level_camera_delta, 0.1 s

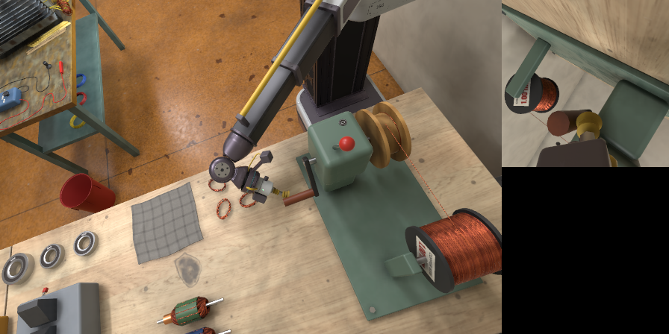R -50 708 221, 84 44 -31, -9 69 72, 40. Camera 793, -20 89 40, 98 21 0

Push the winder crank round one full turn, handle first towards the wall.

R509482468496498501500
